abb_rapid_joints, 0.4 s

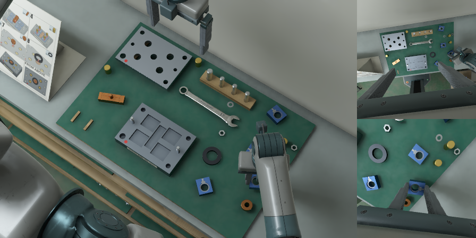R joints 34 56 -49 107 61 -89 10, 514 -389 61, 0 0 -100, 50 -87 0, 45. L joints 110 4 -88 80 -71 96 -102, 580 -85 479, 0 0 -100, 0 -100 0, 128. Torso joints 830. Base. Camera -10 -527 1658, 32 25 -92, 57 -82 -3
T_ROB_R: MoveAbsJ [34.1,56.0,-48.9,106.8,60.8,-89.3,9.9], vmax, fine, tool0;
T_ROB_R: g_MoveTo 45.2;
T_ROB_L: MoveAbsJ [109.9,4.0,-88.0,80.4,-71.0,96.5,-102.1], vmax, fine, tool0;
T_ROB_L: g_MoveTo 128.0;
Set_torso [829.5];
Set_base [0.0,0.0,0.0];

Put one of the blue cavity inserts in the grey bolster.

T_ROB_R: MoveAbsJ [38.6,47.5,-49.1,114.9,60.0,-101.3,30.4], vmax, fine, tool0;
T_ROB_R: g_MoveTo 35.6;
Set_base [0.0,-0.1,0.0];
